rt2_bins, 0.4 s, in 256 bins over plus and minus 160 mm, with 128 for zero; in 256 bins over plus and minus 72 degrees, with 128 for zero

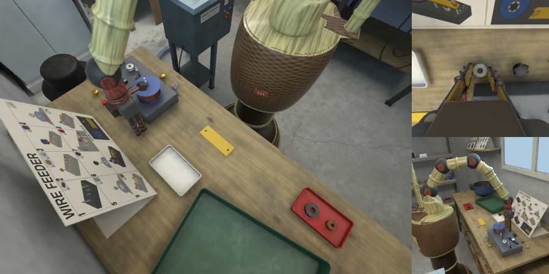R 528 -381 782, 1 -1 -100, -32 -95 0, 35. Camera 748 3 1438, -40 -17 -90, -43 90 2

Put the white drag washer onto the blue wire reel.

0 123 128 172 128 128 128 196
